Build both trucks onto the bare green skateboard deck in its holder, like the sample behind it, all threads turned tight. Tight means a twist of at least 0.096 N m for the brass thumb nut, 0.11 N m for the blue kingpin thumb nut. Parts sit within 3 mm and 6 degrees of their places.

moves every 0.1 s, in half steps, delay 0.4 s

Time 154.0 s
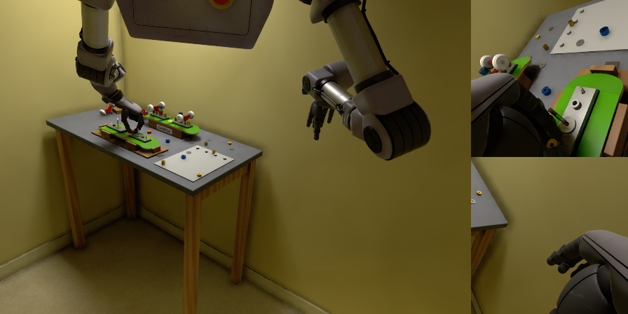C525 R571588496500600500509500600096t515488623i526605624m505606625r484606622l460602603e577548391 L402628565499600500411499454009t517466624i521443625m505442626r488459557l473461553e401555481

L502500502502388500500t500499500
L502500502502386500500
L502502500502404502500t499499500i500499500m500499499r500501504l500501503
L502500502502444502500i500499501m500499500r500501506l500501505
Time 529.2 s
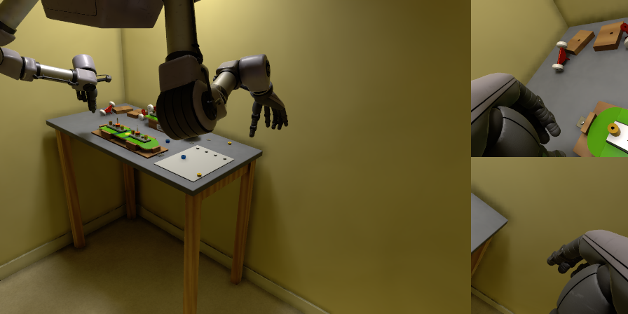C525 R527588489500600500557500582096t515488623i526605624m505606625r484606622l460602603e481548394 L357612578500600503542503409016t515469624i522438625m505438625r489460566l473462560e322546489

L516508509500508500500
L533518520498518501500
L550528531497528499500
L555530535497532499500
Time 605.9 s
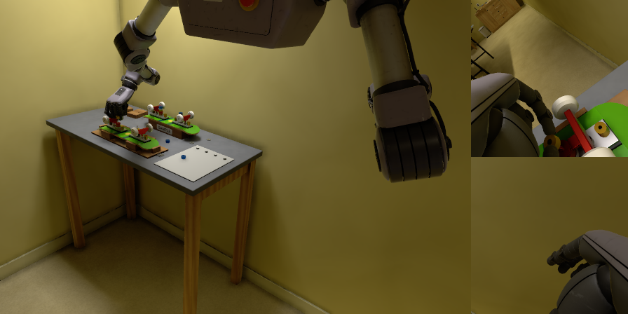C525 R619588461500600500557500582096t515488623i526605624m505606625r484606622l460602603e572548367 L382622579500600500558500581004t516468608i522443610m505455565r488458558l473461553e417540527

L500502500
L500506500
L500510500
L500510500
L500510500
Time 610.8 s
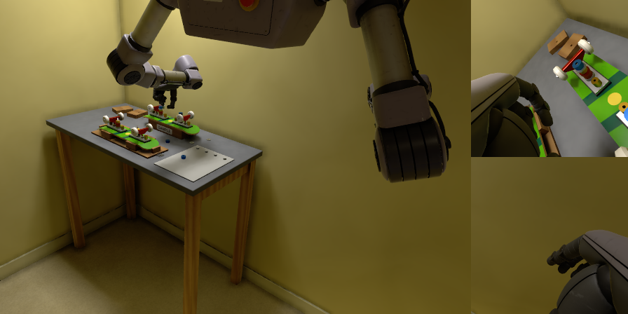C525 R619588461500600500557500582096t515488623i526605624m505606625r484606622l460602603e572548367 L434609587485598489572504431017t515476608i523431609m505457574r489459565l473462559e421553503

L570516511500566506500
L571516508500568506500
L569516507502566506500
L571516508502568506500
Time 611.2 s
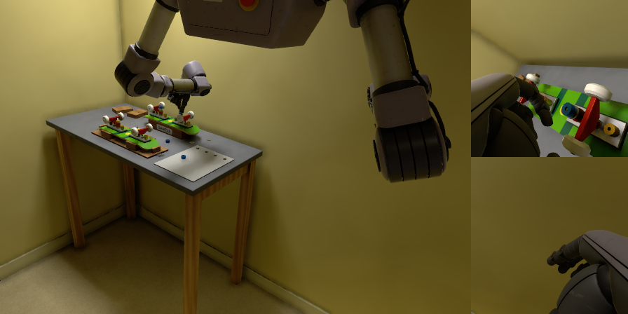C525 R619588461500600500557500582096t515488623i526605624m505606625r484606622l460602603e572548367 L447611589477597496538505408017t515476608i523431609m505457574r489459565l473462559e427558497

L569518507502566506500
L570522506502568506500
L562538507503562503500
L554562508503554501500
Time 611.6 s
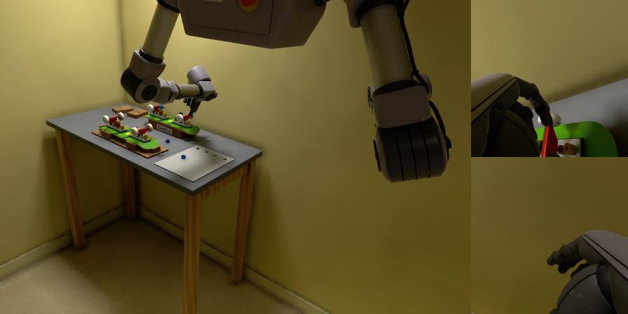C525 R619588461500600500557500582096t515488623i526605624m505606625r484606622l460602603e572548367 L463614592472596510486506401017t515476608i523431609m505457574r489459565l473462559e433562492

L538576505503538501500
L520572501502520499500
L506554500500508500500
L502528499
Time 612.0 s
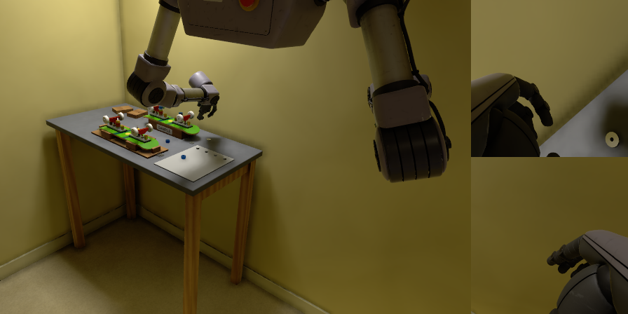C525 R619588461500600500557500582096t515488623i526605624m505606625r484606622l460602603e572548367 L475620594475594522449507414017t515476608i523431609m505457574r489459565l473462559e437563491

L500508500
L497500499499500498500
hold
hold
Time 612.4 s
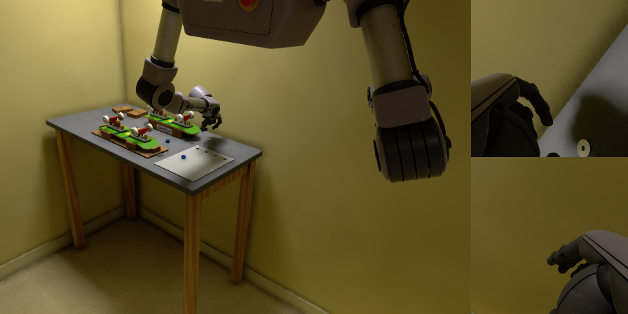C525 R619588461500600500557500582096t515488623i526605624m505606625r484606622l460602603e572548367 L480633594478594526437507422017t515476608i523431609m505457574r489459565l473462559e444566493

hold
L500520500
L500540500
L502546499
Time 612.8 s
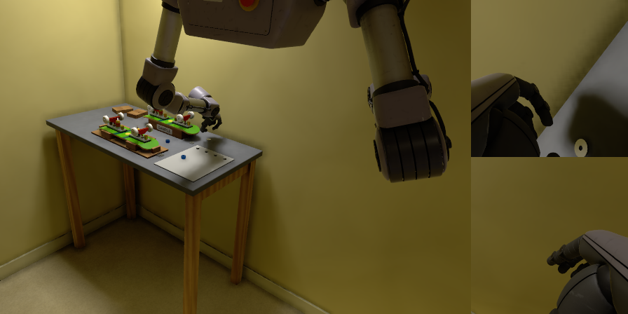C525 R619588461500600500557500582096t515488623i526605624m505606625r484606622l460602603e572548367 L479633594478594526437507422017t515476608i523431609m505457574r489459565l473462559e444566493

L502538499
L500530500
L500526500
L500514500
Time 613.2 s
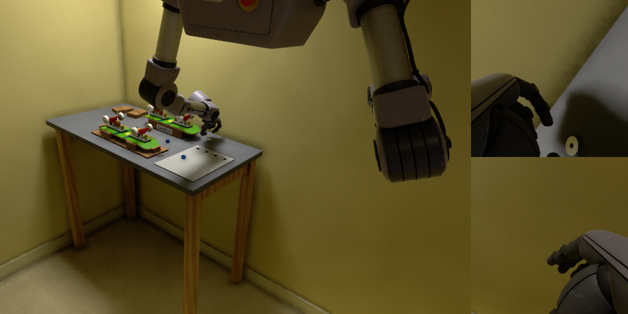C525 R619588461500600500557500582096t515488623i526605624m505606625r484606622l460602603e572548367 L479638594478594526437507422017t515476608i523431609m505457574r489459565l473462559e445566493

hold
hold
hold
Lt500497500i499503500
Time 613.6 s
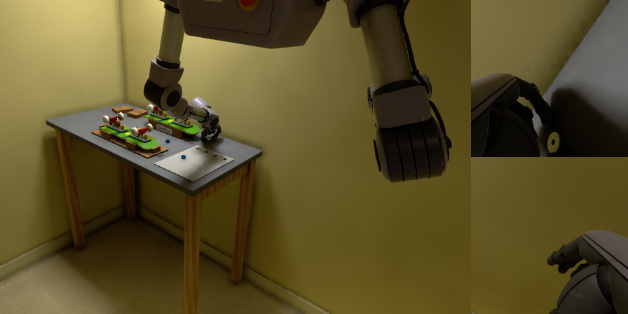C525 R619588461500600500557500582096t515488623i526605624m505606625r484606622l460602603e572548367 L480644594478594526437507422017t515476608i523431609m505457574r489459565l473462559e449567495

Lt500496500i499505500
hold
L498502501i499505500
Lt500498500i499504500
Li499504500
L500502500t500497501i499504501
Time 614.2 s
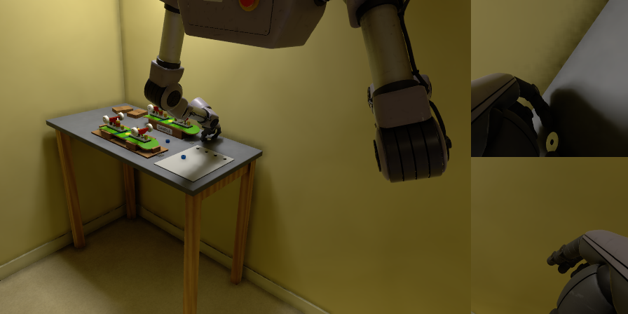C525 R619588461500600500557500582096t515488623i526605624m505606625r484606622l460602603e572548367 L480644594478594526437507422013t515474608i523434609m505457574r489459565l473462559e449567495

Lt500497501i499504501
Lt500496500i499504500
Lt501499499i500501499m500500499
Lt501496498i500503498m500500497r500500497l500500498
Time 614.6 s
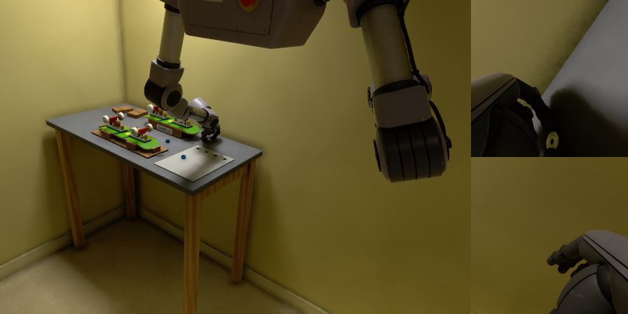C525 R619588461500600500557500582096t515488623i526605624m505606625r484606622l460602603e572548367 L479644594478594526437507422008t515471608i522439609m505457574r489459565l473462559e449567495

L499502498
Lt501495498i499505498m500500497r500500497l500500497
L499502498m500500497r500500497
Lm500500497l500500498
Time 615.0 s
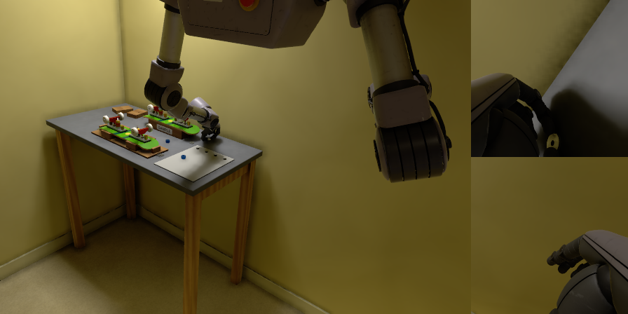C525 R619588461500600500557500582096t515488623i526605624m505606625r484606622l460602603e572548367 L480644595479594526437507422006t515470608i522441609m505456574r489459565l473462559e449567495

Lt501496499i500504499m500500497r500499497l500500498
Lm500500497l500499498
Lt501495498i499505498r500499498
Lm500499498l500499498
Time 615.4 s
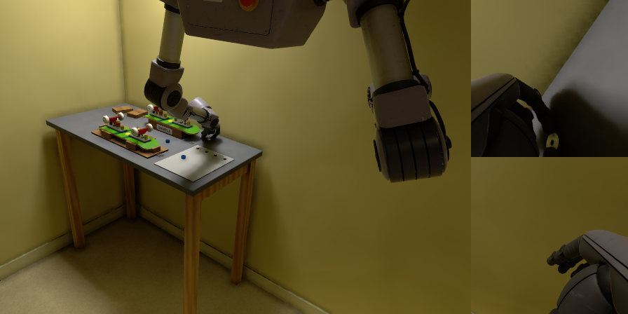C525 R619588461500600500557500582096t515488623i526605624m505606625r484606622l460602603e572548367 L479644594478594526437507422006t515470608i522441609m505456570r489459561l473462556e449567495

L500496500m500499498
L499490498l500499499
L500474500t501496498i499504498
L501452502t501497499i500503499m500500501l500500501
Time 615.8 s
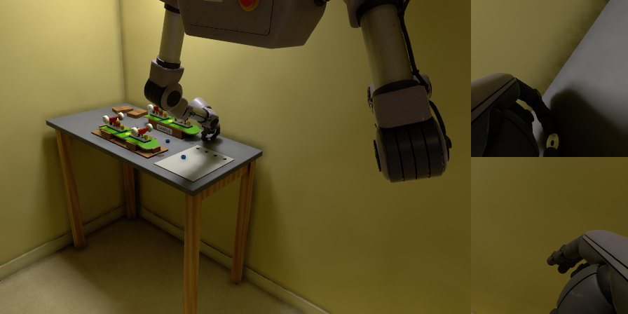C525 R619588461500600500557500582096t515488623i526605624m505606625r484606622l460602603e572548367 L480644594479594526437507422006t515470609i522442610m505456566r488458558l473462554e449567495

L499426503m500501502r500500501
L494402502i500503498m500501502r500501502l500501501
L478394504m500500502l500500501
L453402506
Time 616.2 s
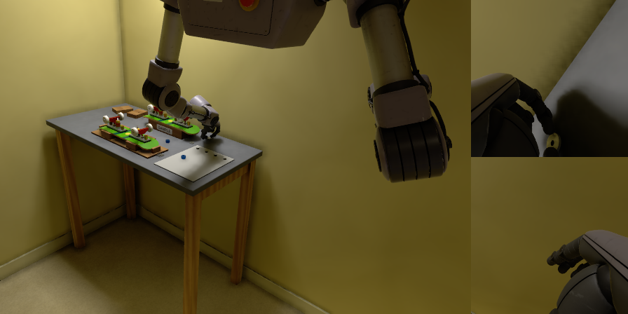C525 R619588461500600500557500582096t515488623i526605624m505606625r484606622l460602603e572548367 L479641594478594526437507422006t515470608i522442610m505455565r488458558l472461552e448566494

L425424510m500500501
L402452512t501496498i500504498
L393476516500498500500t501495498m500500499r500499499
L386486514t501497499i500503499
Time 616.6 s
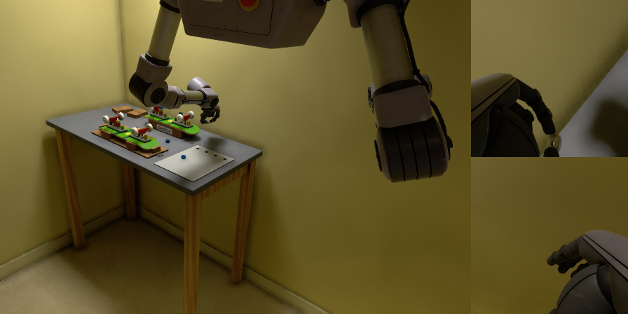C525 R619588461500600500557500582096t515488623i526605624m505606625r484606622l460602603e572548367 L477621595478594526437507422006t515470609i522442610m505456567r488459560l473461554e438564493

L385490517500498500500r500500501
L382492515500498500500m500500501
L393498516500498500500
L404510512
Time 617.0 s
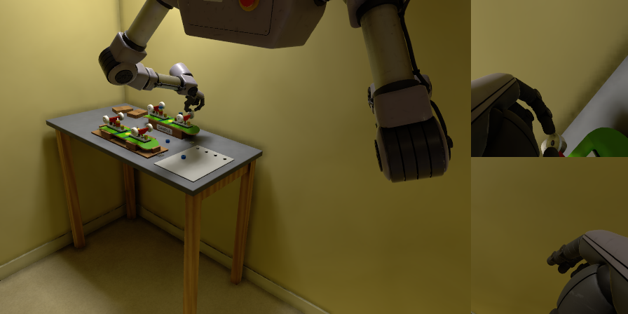C525 R619588461500600500557500582096t515488623i526605624m505606625r484606622l460602603e572548367 L454612598478594526438507422006t515470609i522442610m505456567r488458559l473461554e409545500

L437514508
L469510503
hold
hold
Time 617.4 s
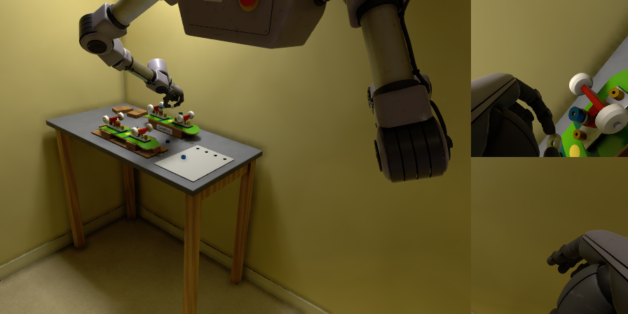C525 R618588462500600500557500582096t515488623i526605624m505606625r484606622l460602603e572548367 L432611601478594525439507421006t515470609i522442610m505456568r488459560l473461554e397528506

hold
B497497500
B489488500
B477477499
B467467499
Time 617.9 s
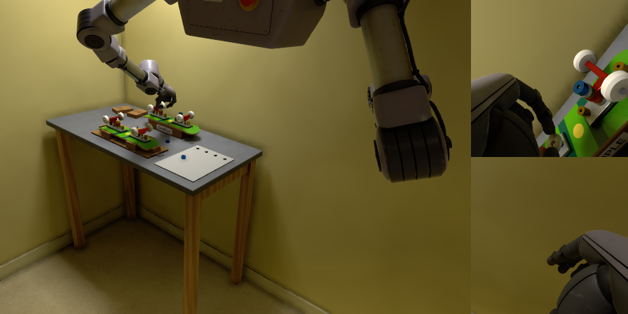C525 R619588461500600500557500582096t515488623i526605624m505606625r484606622l460602603e572548367 L428613601478594525439507421006t515470609i522442610m505456568r488459560l473461554e396527507

B462462499
B465465500
B471471500
B483483500
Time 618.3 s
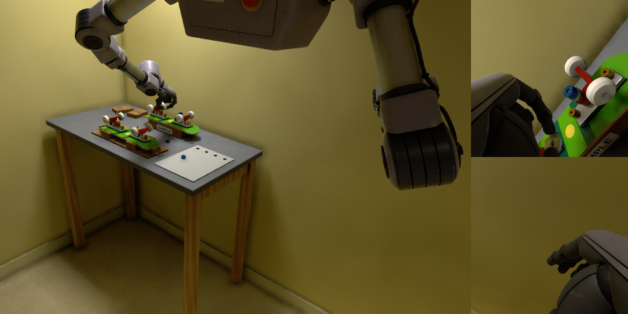C525 R621588450500600500557500582096t515488623i526605624m505606625r484606622l460602603e574548356 L430612591478594525439507421006t515470609i522442610m505456568r488459560l473461554e398527496

hold
hold
hold
hold
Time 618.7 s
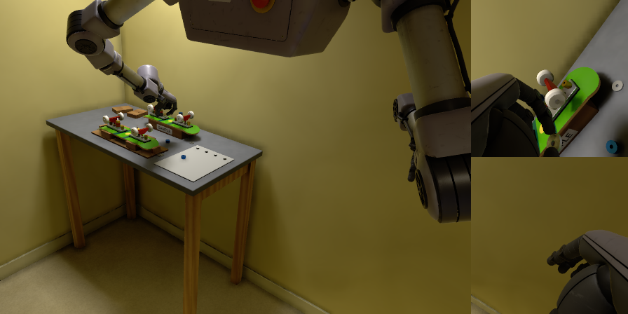C525 R623588434500600500557500582096t515488623i526605624m505606625r484606622l460602603e577548341 L433613574478594525439507421006t515470609i522442610m505456568r488459560l473461554e401527481

hold
hold
hold
L504502500499500498500
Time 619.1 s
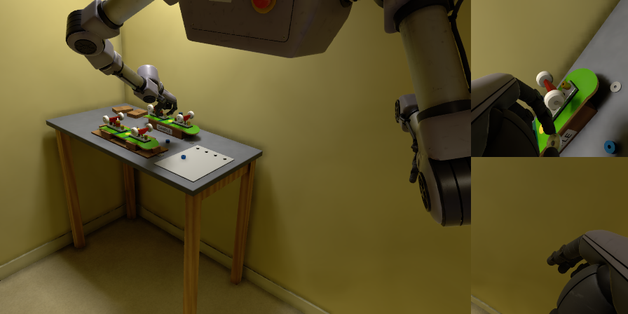C525 R624588434500600500557500582096t515488623i526605624m505606625r484606622l460602603e577548340 L433613574478594526439507421006t515470609i522442610m505456568r488459560l473461554e401527480

L528508500493500492500
L557516498484500487500
L576522498479500482500
L578524497479500482500
L576524498479500482500
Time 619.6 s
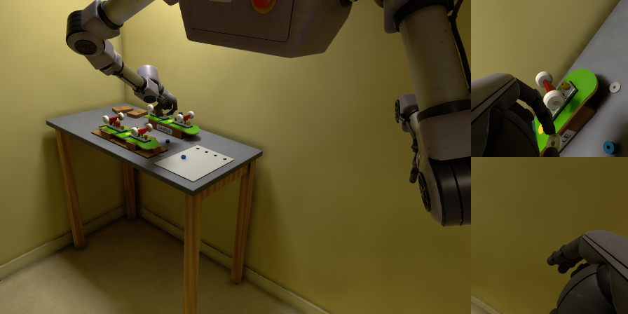C525 R623588434500600500557500582096t515488623i526605624m505606625r484606622l460602603e577548339 L435613574480595524439507421006t515470609i522442610m505456568r488459560l473461554e402529479

L565522497481500484500t500496499i500503498
L505512502t500495499i500505498r500500499
L436502506500500500500t500496499i500504498m500500499
L393496510507500506500
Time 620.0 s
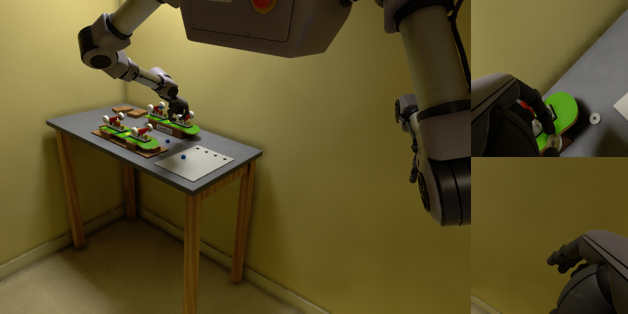C525 R624588434500600500557500582096t515488623i526605624m505606625r484606622l460602603e577548340 L449618573490599512440503420006t515470609i522442610m505456568r488459560l473461554e408536481

L391496510508498505500
L397496510506498504500m500500501r500500501
L393496512507498506500
L393496512507498508500
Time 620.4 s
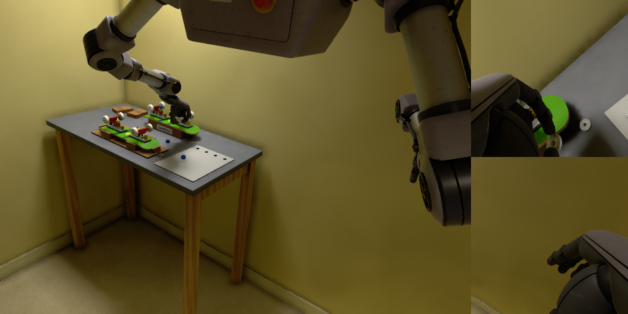C525 R624588434500600500557500582096t515488623i526605624m505606625r484606622l460602603e577548339 L446620574495600506440502420006t515470609i522442610m505456567r488459560l473461554e410538483

L396498508507498506500
L405498509507498506500
L416498510
L417500507504500505500
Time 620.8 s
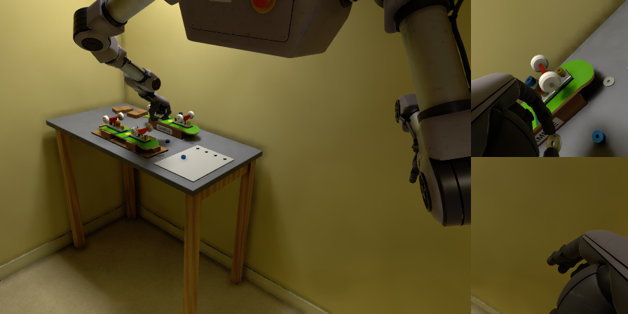C525 R624588434500600500557500582096t515488623i526605624m505606625r484606622l460602603e577548339 L425619576491599511440504420006t515470609i522442610m505456568r488459560l473461554e403525487

L408496511507500506500
L400494511507498506500
L397494510507498506500
L409500508506500504500
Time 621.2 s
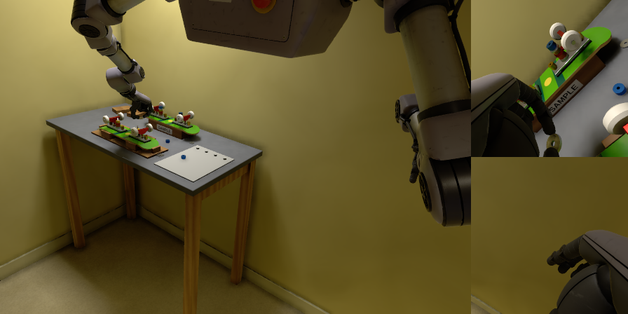C525 R624588434500600500557500582096t515488623i526605624m505606625r484606622l460602603e577548339 L404619578487598516441505419006t515470609i522442610m505456568r488459561l473461554e401516494

L450510503503500503500
L485518499
L499514498
hold
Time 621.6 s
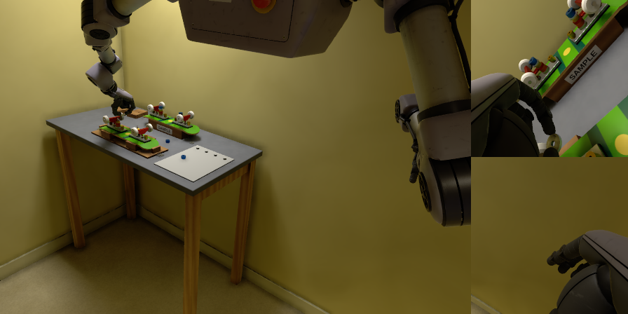C525 R623588434500600500557500582096t515488623i526605624m505606625r484606622l460602603e577548339 L384617581483596521442507419006t515470609i522442610m505456568r488459561l473461554e406521499

hold
hold
hold
L499500498498500501500
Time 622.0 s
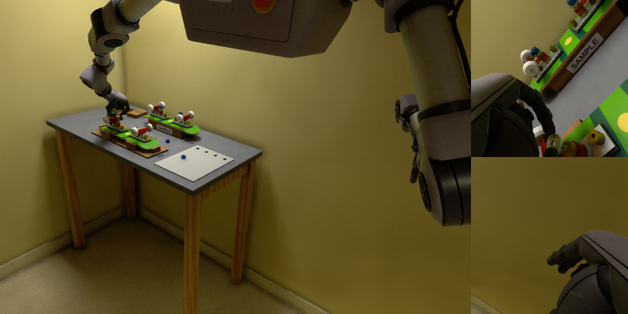C525 R624588434500600500557500582096t515488623i526605624m505606625r484606622l460602603e577548339 L382620581483596521442507419006t515470609i522442610m505456568r488459561l473461554e410524501

L501502497496500500500
L501504497
L502506499
L500508500
L501508502
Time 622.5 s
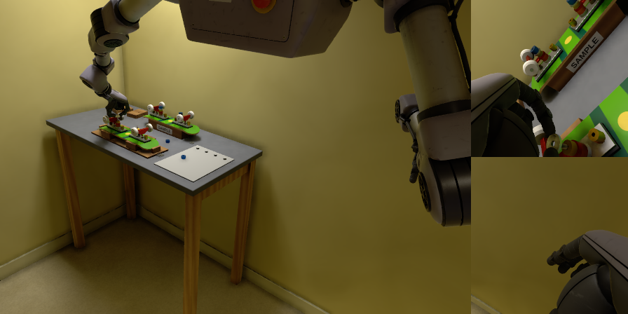C525 R624588434500600500557500582096t515488623i526605624m505606625r484606622l460602603e577548339 L382620581482596520442506419006t515470609i522442610m505456568r488459561l473461554e410524501

L501508502
L498506501
L500504500
hold
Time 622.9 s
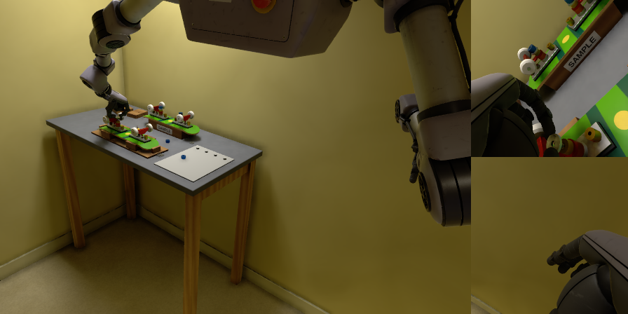C525 R624588434500600500557500582096t515488623i526605624m505606625r484606622l460602603e577548339 L382621580483597519442506419006t515470609i522442610m505456568r488459561l473461554e412526503

hold
hold
hold
L498502501
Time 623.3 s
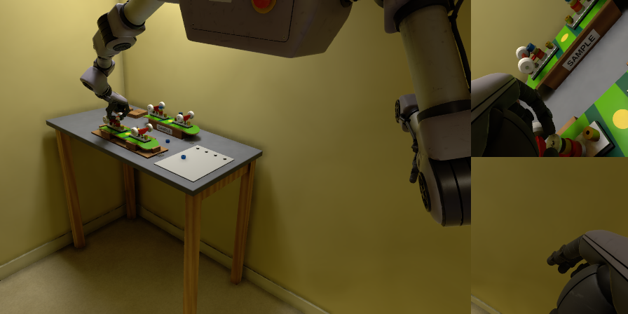C525 R624588434500600500557500582096t515488623i526605624m505606625r484606622l460602603e577548339 L382622581483597519442506419006t515470609i522442610m505456568r488459561l473461554e413527504

L498504501
L500508500
L502508499
hold
L499502498
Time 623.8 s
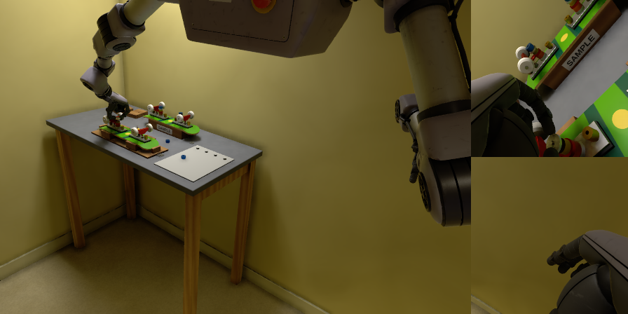C525 R624588434500600500557500582096t515488623i526605624m505606625r484606622l460602603e577548339 L382622581483597519442506419006t515470609i522442610m505456568r488459561l473461554e414527504

hold
hold
Li500503499
Lt501499499i500501499
